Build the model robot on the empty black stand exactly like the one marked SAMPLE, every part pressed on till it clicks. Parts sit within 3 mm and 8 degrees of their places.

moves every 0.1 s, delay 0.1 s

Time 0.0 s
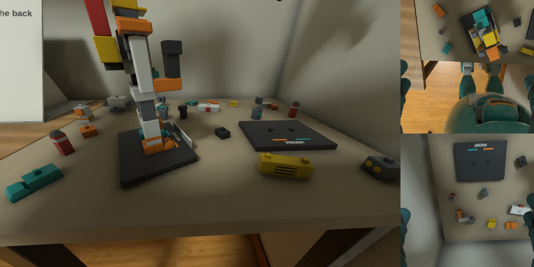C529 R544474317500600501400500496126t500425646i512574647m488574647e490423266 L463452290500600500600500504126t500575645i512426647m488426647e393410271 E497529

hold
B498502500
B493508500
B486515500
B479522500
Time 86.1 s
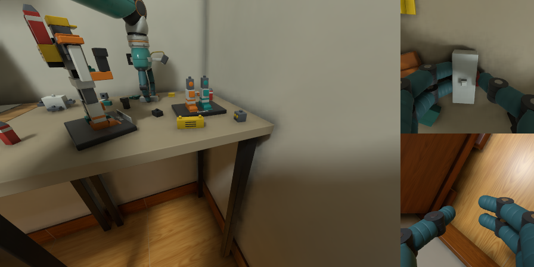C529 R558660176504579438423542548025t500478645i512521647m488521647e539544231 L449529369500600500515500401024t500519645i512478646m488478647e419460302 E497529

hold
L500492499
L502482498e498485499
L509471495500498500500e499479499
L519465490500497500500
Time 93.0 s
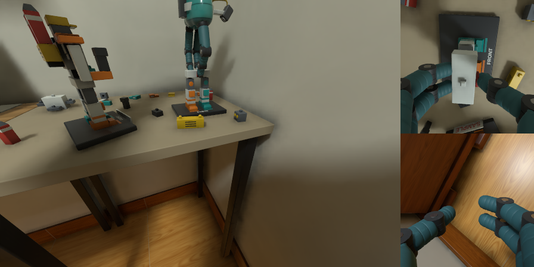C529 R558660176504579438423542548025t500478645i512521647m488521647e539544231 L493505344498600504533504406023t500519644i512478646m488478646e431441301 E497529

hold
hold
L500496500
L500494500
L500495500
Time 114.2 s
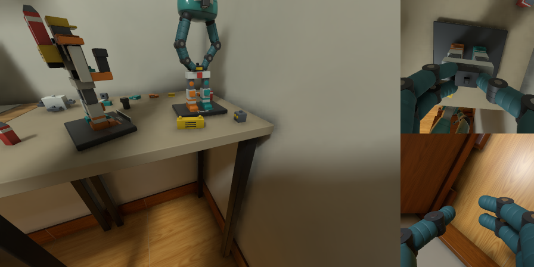C529 R558660176504579438423542548025t500478645i512521647m488521647e539544230 L493502344499600499592502540019t500518644i512482646m488482646e435435300 E497529

Lt500476488i500519492m500519492
hold
Li500520492
Lt500477489m500520492
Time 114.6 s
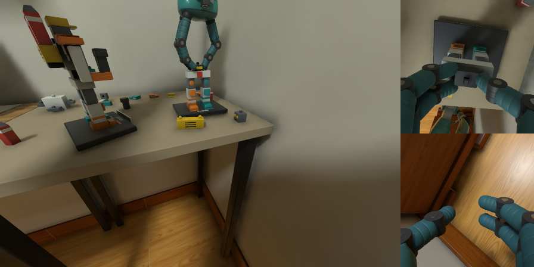C529 R558660176504579438423542548025t500478645i512521647m488521647e539544230 L493502344499600499592502540019t500518644i512482646m488482646e435435300 E497529

hold
E508495
E530480
Lt500477489i500523490m500509497 E556463
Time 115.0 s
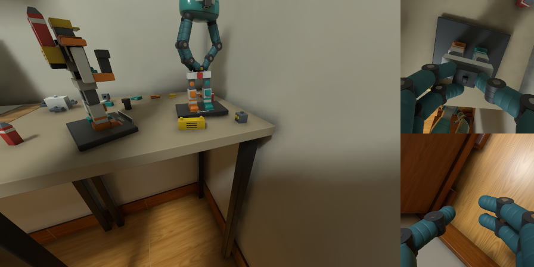C528 R556661173502579438425542551025t500478645i512521647m488521647e539544229 L498502344499600499593502536013t500516644i512481646m488490643e438435302 E500528

E571454
E563459
E540474
hold
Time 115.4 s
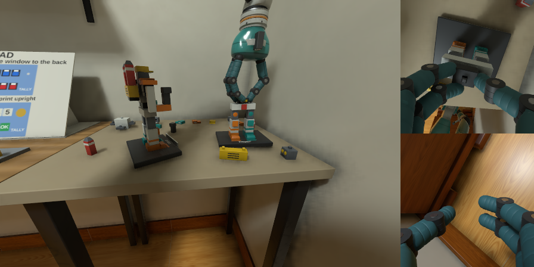C519 R541665159486579440440542568025t500478645i512521647m488521647e538548217 L527506339499600499599502512013t500516643i512480646m488489644e458439313 E514519

hold
hold
hold
Lt500478489i500525489
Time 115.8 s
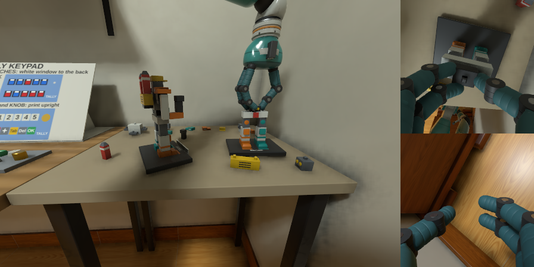C517 R539665157484579440443542570025t500478645i512521647m488521647e538549215 L531507338499600499600502508013t500516644i512480646m488489644e462440314 E516517

hold
Lt500479490i500524490m500508497
Lt500484493i500518493m500506498
L500501500t500495498i500506498m500502499
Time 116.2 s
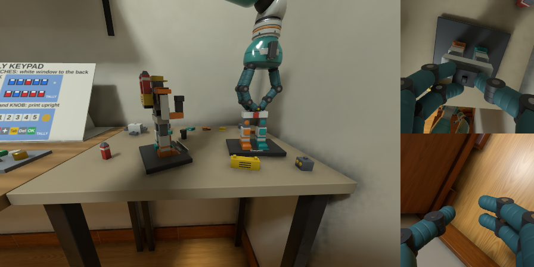C517 R539665157484579440443542570025t500478645i512521647m488521647e538549215 L531507338499600499600502508014t500516644i512480646m488489644e462440314 E516517

L500502500t500501500i500499500m500499500
L499502500t500502500i500498500m500498500
L499500500t500502500i500497500m500496500
L499493500t500503499i500496500m500495500
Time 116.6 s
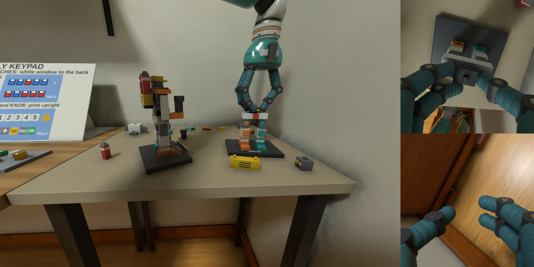C517 R539665157484579440443542570025t500478645i512521647m488521647e538549215 L531508338499600499600501508019t500519644i512478646m488488644e462440314 E516517

L499484501t500507500i500495500m500487501
L495474502500499500500t500508501i500497500m500487502
L487469505500496500500i500497500m500490502
L470480512500490500500t500505501i500497500m500494501
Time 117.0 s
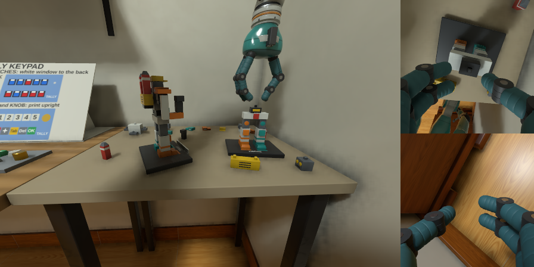C517 R539665157484579440443542571025t500478645i512521647m488521647e538549215 L529498339499600499599501511035t500527645i512474646m488475646e459436313 E516517

L455494518500483500500
L448505520500478500500
L448510521500476500500e457497502
L448511521500475500500m500499500
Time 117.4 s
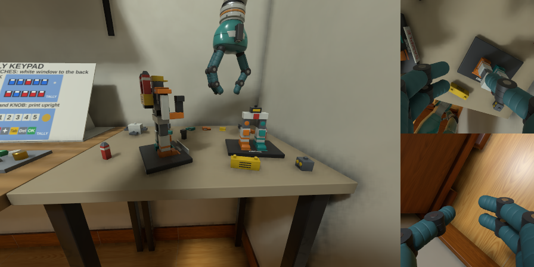C517 R539665157484579440443542570025t500478645i512521647m488521647e538549216 L507498347499600500591501540040t500529645i512472647m488472646e441433315 E516517

L448510520500475500500
L447510520500475500500
L448511520500476500500
L448511521500476500500
